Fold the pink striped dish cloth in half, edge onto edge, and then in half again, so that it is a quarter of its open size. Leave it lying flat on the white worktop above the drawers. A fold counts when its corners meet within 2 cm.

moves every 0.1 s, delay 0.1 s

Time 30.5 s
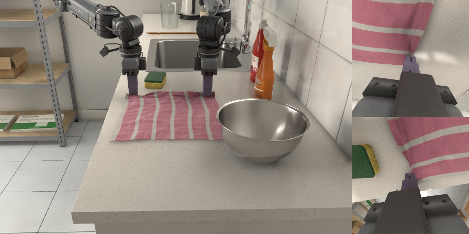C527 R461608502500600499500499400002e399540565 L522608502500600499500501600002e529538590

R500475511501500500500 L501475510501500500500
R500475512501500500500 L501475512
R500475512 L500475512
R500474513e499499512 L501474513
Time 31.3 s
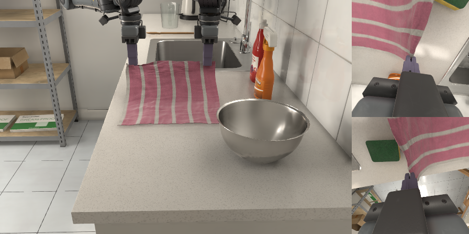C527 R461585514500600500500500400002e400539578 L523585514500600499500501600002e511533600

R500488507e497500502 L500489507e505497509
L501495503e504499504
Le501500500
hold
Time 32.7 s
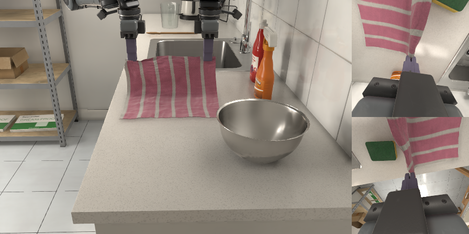C527 R461581506500600502500502400002e404539576 L522581507500600502500498600002e511535596

R501510456502500500500 L501510459502500501500
R500515460502500500500 L501515461503500500500
R501519464502500500500 L501520463
R501521467502500500500 L501522467501500500500
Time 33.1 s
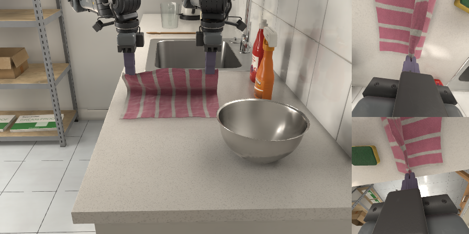C527 R462587487500600506500506400002e414539562 L523587489500600506500494600002e515539577

R500522470 L501522470502500500500
R501522473501500500500 L500522473
R500522476 L501522476
R500521480 L501521480
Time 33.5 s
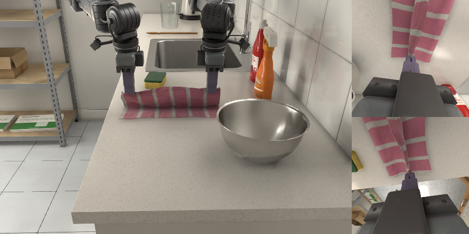C527 R462597474500600508500508400002e417536549 L523597476500600508500492600002e521539563

R500520483500500500500 L500520483500500500500
R500517486 L500517486
R500514489500500500514 L501514489500500500514
R500508495 L500508495
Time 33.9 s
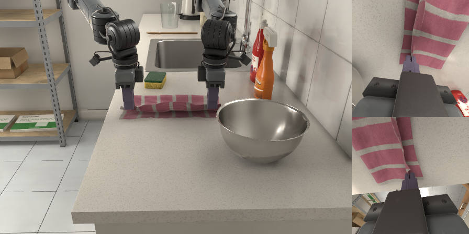C527 R462605467500600509500509400002e418533539 L523605469500600508500492600002e525538554

R500502498 L500502498
hold
hold
hold
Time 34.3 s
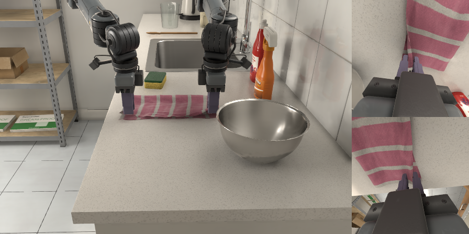C527 R462606466500600509500509400016e418532537 L524606468500600508500492600016e526538552

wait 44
R500501500500500500511 L500500500500500500510
R500503497498500500500 L500502496498500500500
R500505492495500500516 L500505492495500500516
R500506488494500500500 L500507488495500500500
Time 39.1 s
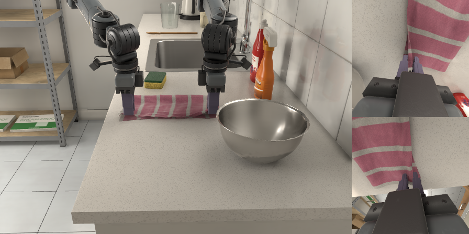C527 R463607465500600506500506400018e418532537 L524607467500600506500494600016e526538552

R500506485495500500500 L500507486496500500500
R501504484 L500504484497500500500
R501502486 L500501486498500500500
R500502489499500500500 L501502489
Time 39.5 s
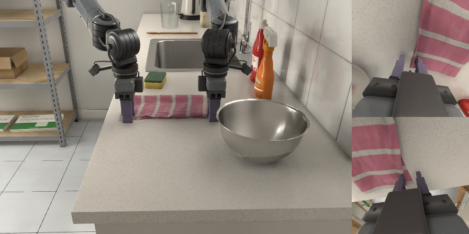C527 R463609459500600501500501400032e417531533 L523609461500600501500499600032e528537549

R500503492 L501503492
R500496496 L500495495
R500486498500500500504 L500486498
R499478500 L500482500
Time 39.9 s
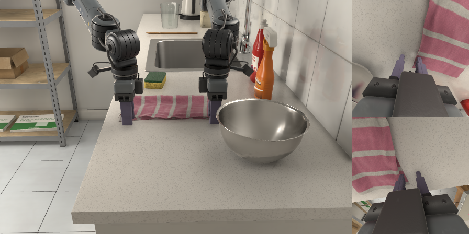C527 R463608456500600500500500400032e418529530 L524608458500600500500500600032e529536545

R498473501500500500516 L500482501500499500500
R495471503 L500486503500495500500
R491472504500500500511 L501492505500490500500
R487476507 L502496506500486501500
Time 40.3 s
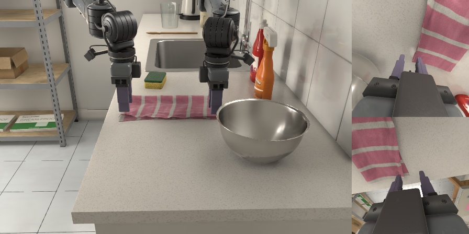C527 R461596457500600500500500400054e417531534 L524601459500600500495500600032e527536547

R484478508500500500509 L502497507500484501500
R482482508 L501498508501483500500
R482485509501500500507 L502498508501482500500
R483488508 L502498506500482500500
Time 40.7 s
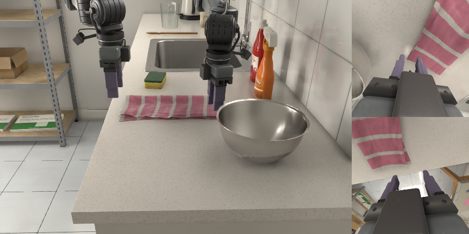C527 R454587460500600500500500400073e415534540 L525600462499600501470499595032e525537551

R484489508500500500508 L502499507500483500500
R483491509 L502499508501483500500
R483491508500500500509 L502500508501482500500
R482492508 L502500507500482500500
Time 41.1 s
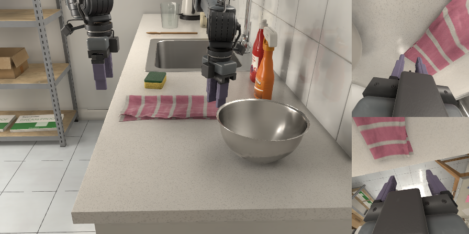C527 R447583464500600500500500400089e414536546 L526599465499600501446498584032e524538554

R483493508500500500503 L502500507500483501500
R483494509 L502500508500483501500
R483495508 L503500507500482500500
R483495508 L502500507501482500500
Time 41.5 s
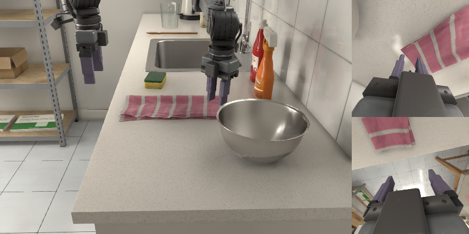C527 R439579467501600499500499400094e413537552 L527599469498600501425498566032e523539558

R483495508 L502500507501483500500
R483495508 L502501507500483500500
R483497509 L502501508500483500500
R483497509 L502501507500483500500
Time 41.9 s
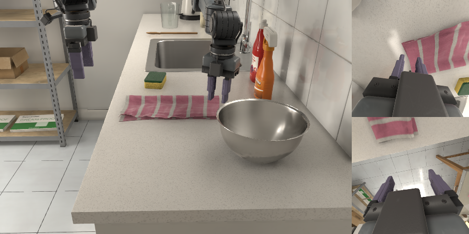C527 R431577471500600500500500400094e413538557 L528600472497600501410497544032e523539561

R482497508 L502501507501482501500
R482497508 L502502508501482501500
R483498508 L502502507500483500500
R484498508 L502502507500484500500
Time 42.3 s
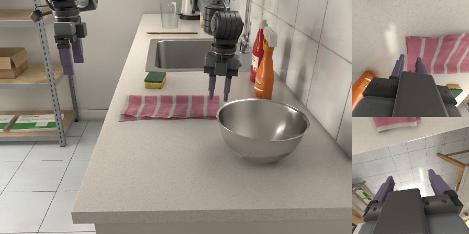C527 R423576475501600500500500400094e413539561 L528600475496600500402496518032e522539564

R486499507 L502502506500485500500
R489500505 L501502504501489500500
R493500503 L501501503501493500500
R497499501
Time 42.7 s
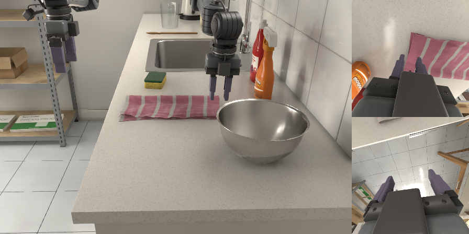C527 R418576477500600500500500400094e413539564 L529601477496600500400496498032e522540566

hold
hold
hold
R508503497500500501492
R518507494500500501475
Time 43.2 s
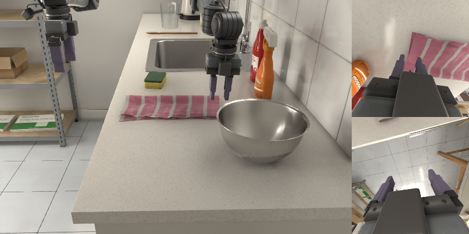C527 R418576477500600500500500400094e413539565 L529601477496600500400496497032e522540567

R530512491
R539516488500500499460
R542520486500500499460 L500500500
R543523486500500500460
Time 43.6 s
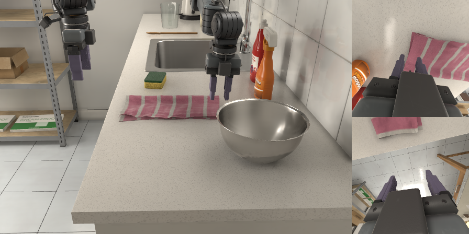C527 R432582473500600500500500400073e411539560 L529601477496600500400496497032e522540567

R543525487500500500468
R542526487500500499479
R539526487
R536526488
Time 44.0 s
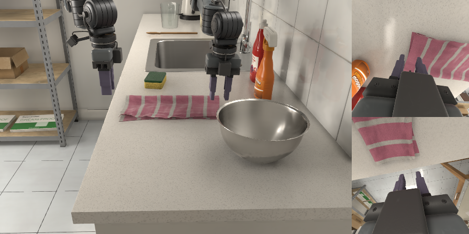C527 R450593467500600501500501400031e411537549 L529601477496600500400496497032e522540567

R526529492
R516531495
R507526498
R503517499499500500497
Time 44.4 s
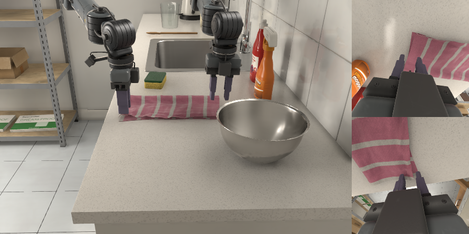C527 R460606464500600501500501400031e414534540 L529601478496600500400496497032e522540567

R501509500
hold
hold
R500500500500500499493
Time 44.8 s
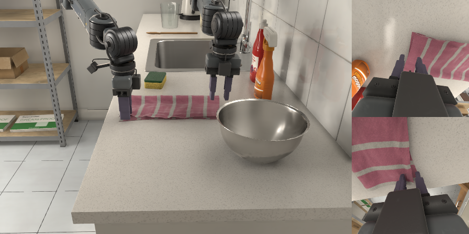C527 R460609464499600500500500400028e414533538 L529601478496600500400496497032e522540567

hold
R500500501500500500493
R500499503
R500500506500500500495
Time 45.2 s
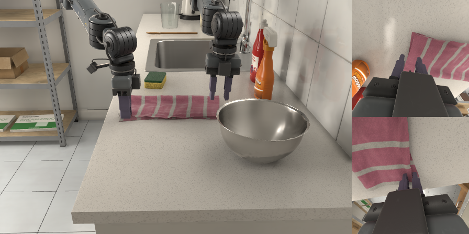C527 R460609464500600500500500400014e414534538 L529601477496600500400496497032e522540567

R500500507
R500500507
hold
hold
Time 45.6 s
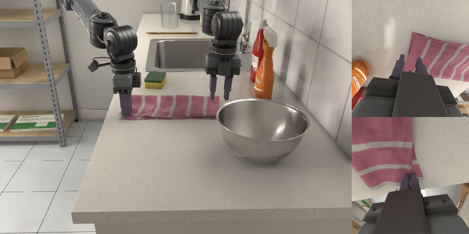C527 R460609467500600500500500400007e413535541 L529601477496600500400496497032e522540567

R500500500500500500495
R500500500500500500493
hold
R499498497
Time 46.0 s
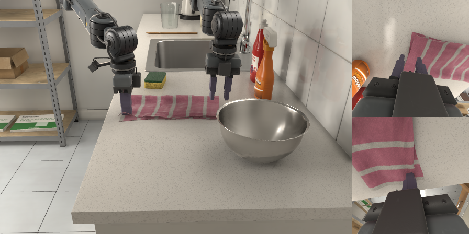C527 R460609467500600500500500400000e413535541 L529601477496600500400496497032e522540567

R499497493
R500497492
R501497494
R501498497
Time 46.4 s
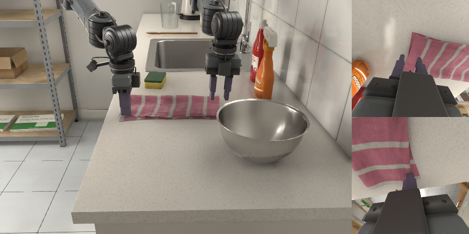C527 R460608465500600500500500400000e413534540 L529601477496600500400496497032e522540567

hold
hold
hold
R500497501500500500515
R499494502500500500528
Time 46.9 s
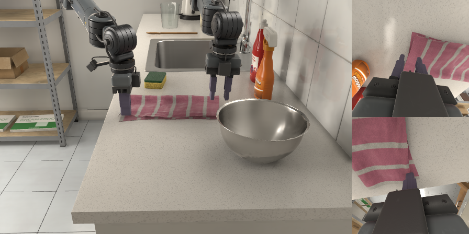C527 R460608464500600500500500400000e414534539 L529601477496600500400496497032e522540567

R499495503499500500500
R500498504498500500500
R500500504
R500501502
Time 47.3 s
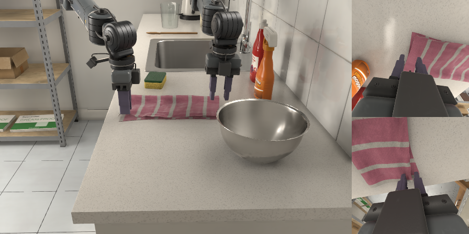C527 R460606465500600498500498400028e413535541 L529601477496600500400496497032e522540567

R500505499
R500510499
R500511500
R500510501
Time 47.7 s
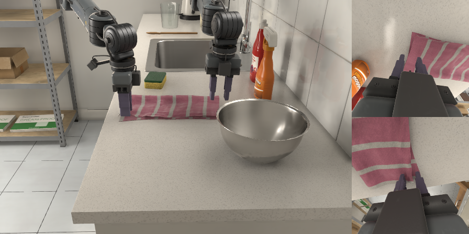C527 R460608466500600498500498400028e412535541 L529601477496600500400496497032e522540567

R500506500
hold
R500502501500500500494
hold
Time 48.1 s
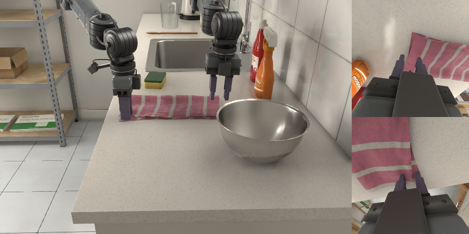C527 R460610466500600498500498400028e412534540 L529601477496600500400496497032e522540567

hold
hold
hold
hold
R500502502500500500494
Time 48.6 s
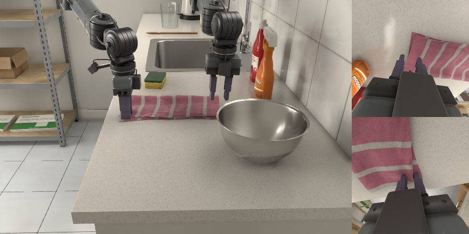C527 R460610466500600498500498400023e412534540 L529601477496600500400496497032e522540567

R500502504
R500502505500500500494
R499502507
R499502507500500500497
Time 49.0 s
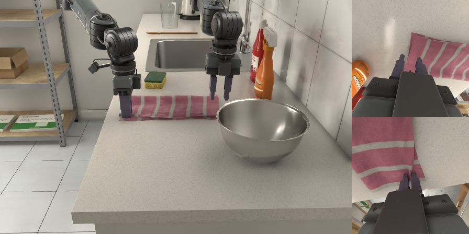C527 R460610467500600498500498400010e412535541 L529601477496600500400496497032e522540567

R500502507
R500502505
hold
hold
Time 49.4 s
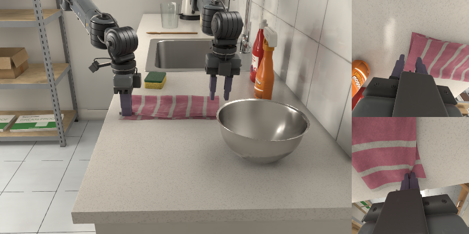C527 R460610469500600498500498400005e411535542 L529601477496600500400496497032e522540567

R500502502500500500495
hold
hold
R500498501501500500500
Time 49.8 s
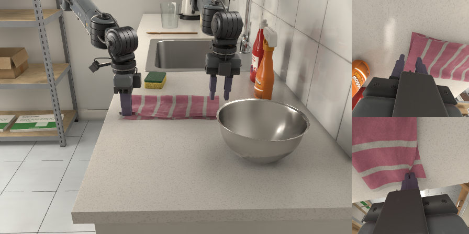C527 R460610469500600498500498400003e411535543 L529601477496600500400496497032e522540567

R500494500502500500500
R500492496
R500493492501500500500
R500496490
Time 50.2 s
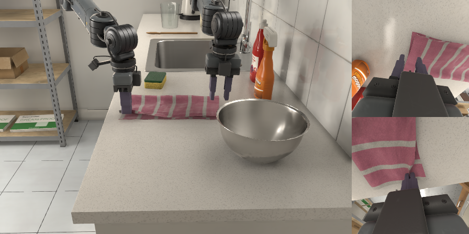C527 R460608468500600500500500400003e412535542 L529601478496600500400496497032e522540567

R500498490
R500499494
hold
hold
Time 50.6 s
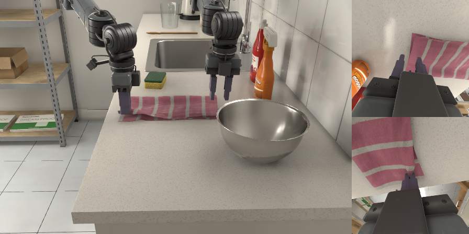C527 R460607465500600500500500400003e414534539 L529601477496600500400496497032e522540567

hold
R501493502500499500500
R503486504
R504482504500498500500
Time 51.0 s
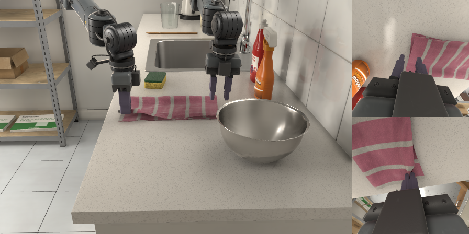C527 R460606465500600500500500400003e414534540 L529601477496600500400496497032e522540567

R504480502500497500500
R504483497500496500500
R504490493500495500500
R502500488500496500500
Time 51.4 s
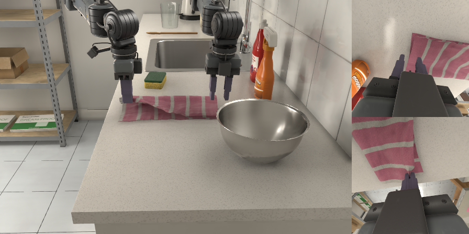C527 R462598466500600500505500400003e415534541 L529601478496600500400496497032e522540567

R500509486
R498515489
R498517493
R498516497
